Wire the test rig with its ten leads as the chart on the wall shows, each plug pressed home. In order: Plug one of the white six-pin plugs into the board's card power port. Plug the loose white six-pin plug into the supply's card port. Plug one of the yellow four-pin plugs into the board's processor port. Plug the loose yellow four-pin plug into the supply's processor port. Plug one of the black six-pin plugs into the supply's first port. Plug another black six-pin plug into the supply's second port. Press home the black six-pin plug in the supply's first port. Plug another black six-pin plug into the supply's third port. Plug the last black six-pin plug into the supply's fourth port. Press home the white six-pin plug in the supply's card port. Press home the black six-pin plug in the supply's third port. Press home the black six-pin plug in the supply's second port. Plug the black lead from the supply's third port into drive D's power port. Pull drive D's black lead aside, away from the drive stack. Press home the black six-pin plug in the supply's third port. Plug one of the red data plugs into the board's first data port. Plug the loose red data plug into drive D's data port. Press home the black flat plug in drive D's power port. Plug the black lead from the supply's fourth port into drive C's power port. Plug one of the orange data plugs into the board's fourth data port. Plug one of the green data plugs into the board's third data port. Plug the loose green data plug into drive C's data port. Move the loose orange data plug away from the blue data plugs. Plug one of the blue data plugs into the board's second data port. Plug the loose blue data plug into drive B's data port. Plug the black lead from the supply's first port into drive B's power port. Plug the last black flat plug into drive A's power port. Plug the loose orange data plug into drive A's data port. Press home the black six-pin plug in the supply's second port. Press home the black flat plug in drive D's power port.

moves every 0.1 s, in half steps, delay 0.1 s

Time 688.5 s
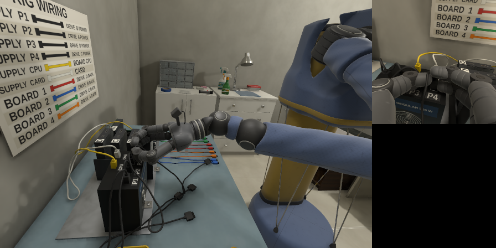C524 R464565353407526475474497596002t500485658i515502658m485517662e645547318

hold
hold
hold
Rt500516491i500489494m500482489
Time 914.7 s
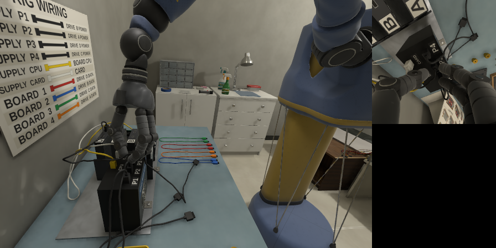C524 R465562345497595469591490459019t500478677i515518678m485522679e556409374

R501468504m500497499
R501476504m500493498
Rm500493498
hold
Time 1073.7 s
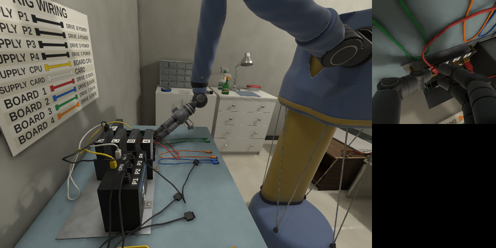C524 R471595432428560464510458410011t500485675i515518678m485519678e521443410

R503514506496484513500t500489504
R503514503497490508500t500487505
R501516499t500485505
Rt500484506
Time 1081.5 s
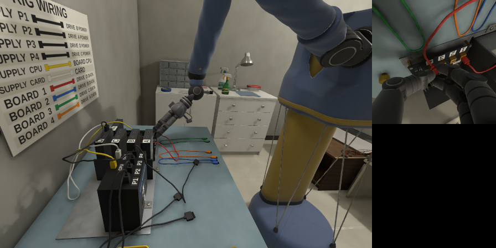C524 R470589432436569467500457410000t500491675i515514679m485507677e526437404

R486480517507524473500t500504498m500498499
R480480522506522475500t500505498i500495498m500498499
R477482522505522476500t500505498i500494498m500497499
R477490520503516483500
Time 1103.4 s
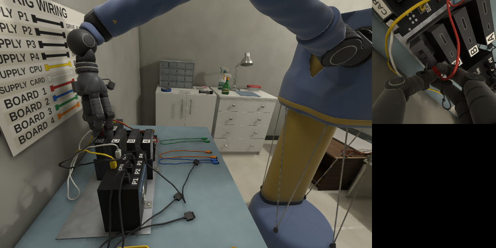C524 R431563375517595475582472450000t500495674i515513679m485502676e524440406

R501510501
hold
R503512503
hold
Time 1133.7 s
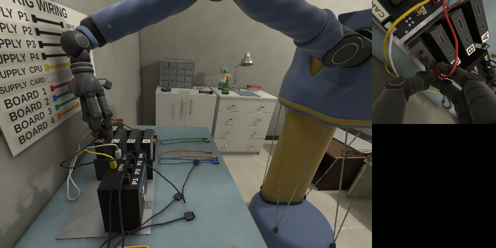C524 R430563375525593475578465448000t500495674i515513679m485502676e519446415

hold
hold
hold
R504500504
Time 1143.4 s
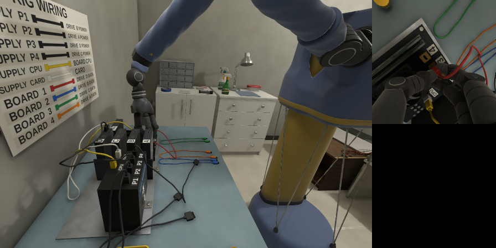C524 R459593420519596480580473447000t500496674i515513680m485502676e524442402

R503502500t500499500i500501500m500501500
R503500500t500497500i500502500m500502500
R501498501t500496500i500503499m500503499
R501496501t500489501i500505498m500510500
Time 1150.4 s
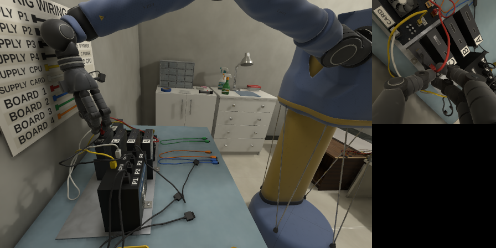C524 R431560374528596492579473445000t500492676i515512678m485504676e520447411

hold
hold
hold
hold
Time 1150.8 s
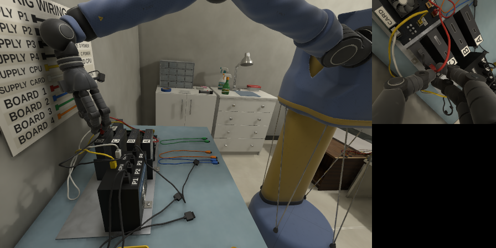C524 R431559374528596493579473445000t500492676i515512678m485504676e519448411

R506498500501502507500
R508500500503502511500
R510498499
R507502502
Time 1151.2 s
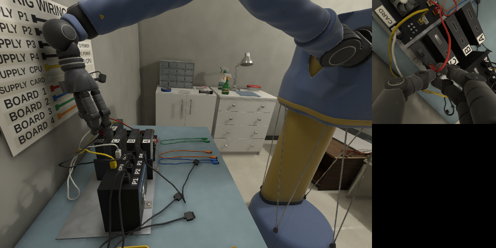C524 R431560374524597493580476444000t500492676i515512678m485504676e522444405

R501504504
R500504506
R503504503
R504504501
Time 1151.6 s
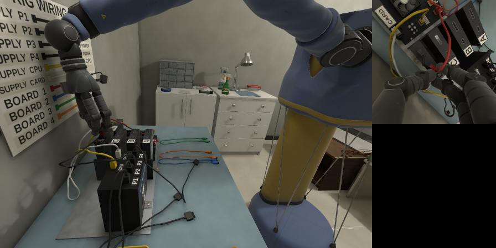C524 R431561374524597494580477444000t500493675i515513678m485504676e522445405

R504506501
R504508504
hold
hold
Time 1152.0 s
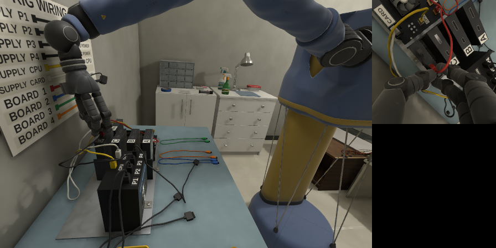C524 R431561373524597494580477444000t500493675i515513678m485505676e522445404

hold
R503506506t500511495i500486495m500493497
R503506509t500520489i500479491m500487493
R504508507t500525485i500474489m500482491
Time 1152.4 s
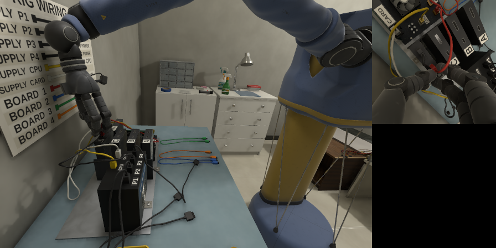C524 R431561373524597494580477444000t500494675i515513678m485505676e522445405

R504508504i500474488
R504508504m500483491
R503510506
R503512506
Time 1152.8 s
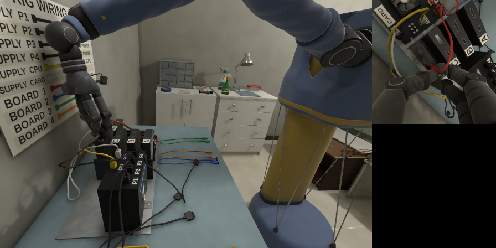C524 R431562374524597494580477444000t500495674i515513678m485503675e522446405

R503512506
hold
hold
R503510506
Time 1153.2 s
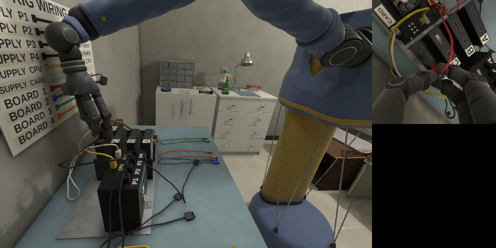C524 R431562374524597494580477444000t500495674i515514678m485503675e522446405

R501510507
R503512509
R504512507
R504514507
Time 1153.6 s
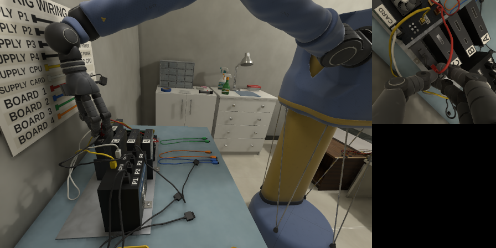C524 R430562374524597494580477444000t500496674i515514678m485503675e522447405

hold
R504510504
R504512504
hold
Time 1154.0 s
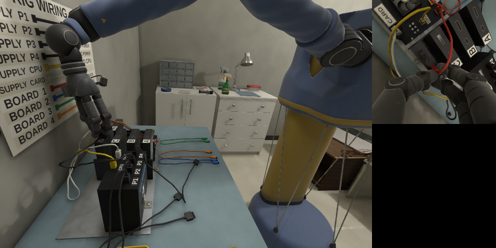C524 R430563374524597494580477444000t500496674i515514678m485503675e521447405

hold
R503510506t500519489i500477490m500487493
R503506506t500505496i500489495m500499498
R504502504t500488502i500502499m500513502
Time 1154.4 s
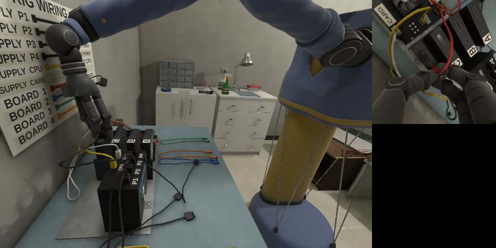C524 R430563374524597494580477444000t500496674i515514678m485503675e521447406

R504498504t500481503i500507500m500517503
R504490504t500480504i500508500
R506480500t500483503i500507500
R509474494t500495501i500503500
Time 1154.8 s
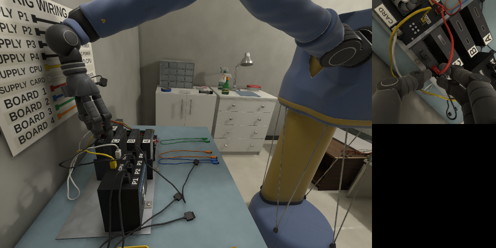C524 R430563375524597494580477444016t500480676i515520678m485518678e522446405

R509468489t500501500i500500501
R509464483t500503500i500499500m500501500
R510458479t500502500
R512448483
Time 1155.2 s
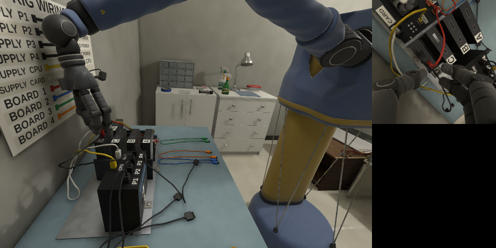C524 R431557372523597494580477444023t500476677i515522679m485521678e523442405

R511444489
R509462494
R506486500500500500500
R503500503
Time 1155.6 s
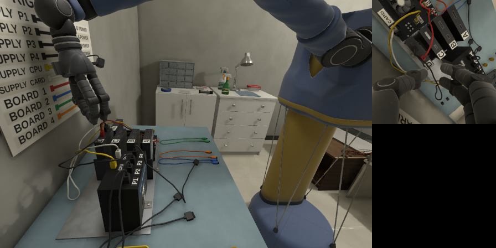C524 R432547369523597494580477444022t500477677i515522678m485522678e525436405

hold
hold
hold
hold
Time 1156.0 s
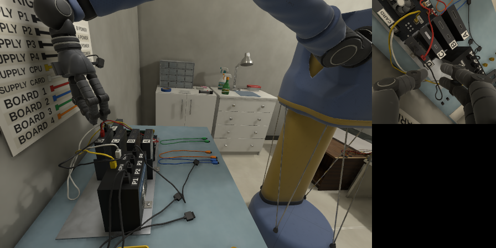C524 R432548369523597494580477444022t500477677i515522678m485522678e525436405

R507496502
hold
hold
hold
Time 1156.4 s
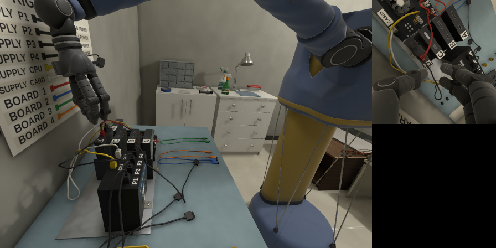C524 R433548368523597494580477444022t500477677i515522678m485522678e526436405

R506496509500486503500t500501500i500499500m500499500e486536500
R505494514500470506500e492534486
R505494517500464506500t500501500
R508494517500464506500
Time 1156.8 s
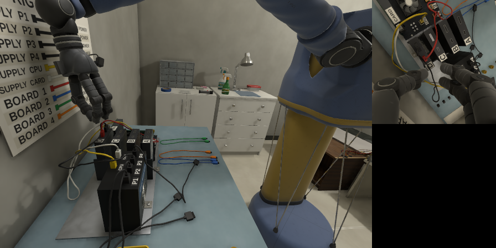C524 R433547370521598497587479456021t500477677i515521678m485521678e526437401

R508494517500466506500
R508494517500466506500e504508482
R507496518497464506500e504506484
R507494516497464506500e504508482
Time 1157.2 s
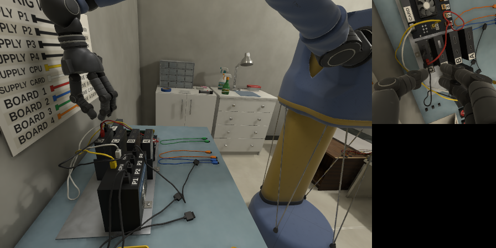C524 R433547373518598501597483480020t500478677i515521678m485521678e530435393

R505496517498466507500e503508480
R505498517497466506500e504512482
R504500518497464506500
R501500518497464506500
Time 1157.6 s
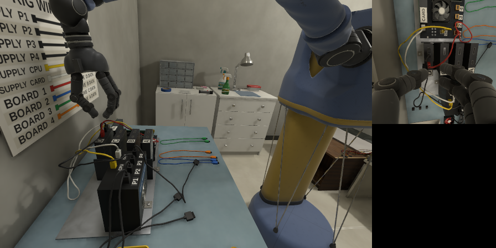C524 R434547377513599503599487507020t500478677i515521678m485521678e534433386

R501502518497466506500e496518490
R503504520496466504500e494512500
R501506518496464504500e492518500
R497508520496464504500
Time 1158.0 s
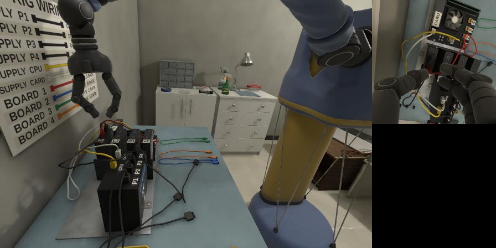C524 R433548380509600503594491533020t500478677i515521678m485521678e537434381

R496510518496466504500
R497512520496466504500e484524507
R497512520494466503500e483516517
R497510520494468503500e481520518
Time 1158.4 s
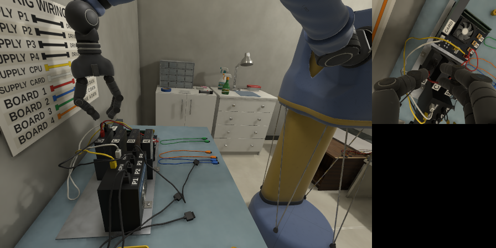C524 R432551384506600502582494557020t500478677i515521678m485521678e537436378

R497504514497480503500e483522514
hold
R503496500
R504498501500500500500
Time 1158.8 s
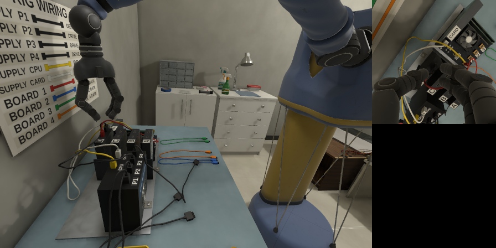C524 R431553386505600500574496567020t500478677i515521678m485521678e536437379

R503500503
R501512501
R501524501
R501526501
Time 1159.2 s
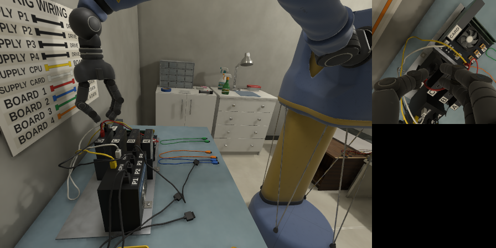C524 R431555385505600500574496567020t500478677i515521678m485521678e536438378

R501522501
R503516503
R504510504
R503504503
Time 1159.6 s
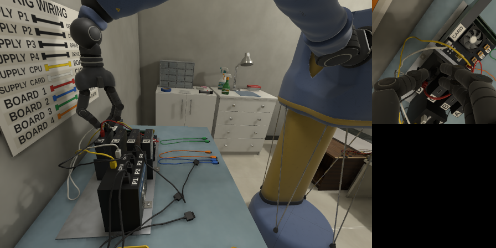C524 R431560385505600500574496567020t500478677i515521678m485521678e535441378

hold
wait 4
R503498503
hold
hold
